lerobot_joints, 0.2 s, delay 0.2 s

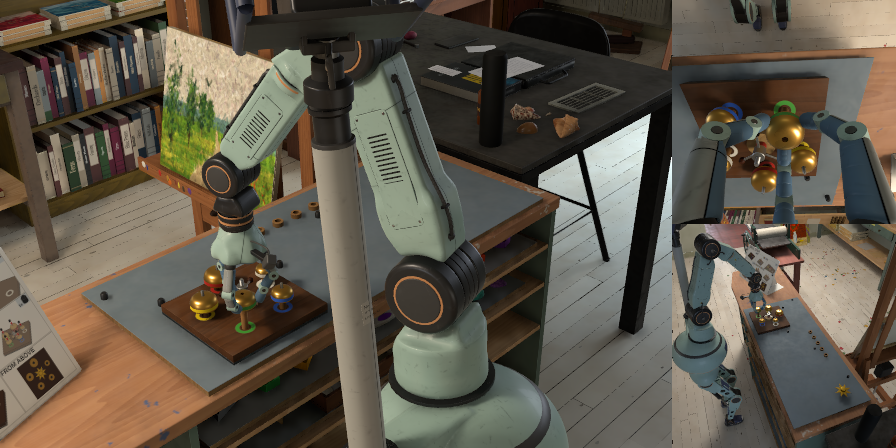R joints -16 9 128 -3 37 -40, 344 99 1000, 1 0 -100, 53 85 0, 40, tips 0 -26 146, 24 14 146, -26 15 146. Torso joints 302. Base. Camera -742 841 1877, 65 -58 -49, -68 -73 -3
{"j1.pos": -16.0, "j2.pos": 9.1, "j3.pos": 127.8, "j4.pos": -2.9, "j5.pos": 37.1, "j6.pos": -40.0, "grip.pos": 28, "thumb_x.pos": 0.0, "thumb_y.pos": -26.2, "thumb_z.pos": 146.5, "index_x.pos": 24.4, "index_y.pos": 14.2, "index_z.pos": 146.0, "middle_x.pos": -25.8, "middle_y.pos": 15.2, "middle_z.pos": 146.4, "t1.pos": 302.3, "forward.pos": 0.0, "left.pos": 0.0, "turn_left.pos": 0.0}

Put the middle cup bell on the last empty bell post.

{"j1.pos": -16.0, "j2.pos": 11.2, "j3.pos": 128.6, "j4.pos": -3.1, "j5.pos": 34.1, "j6.pos": -39.7, "grip.pos": 18, "thumb_x.pos": 0.0, "thumb_y.pos": -17.7, "thumb_z.pos": 143.4, "index_x.pos": 14.3, "index_y.pos": 8.6, "index_z.pos": 142.2, "middle_x.pos": -14.0, "middle_y.pos": 8.3, "middle_z.pos": 141.6, "t1.pos": 302.3, "forward.pos": 0.0, "left.pos": -0.3, "turn_left.pos": 0.0}
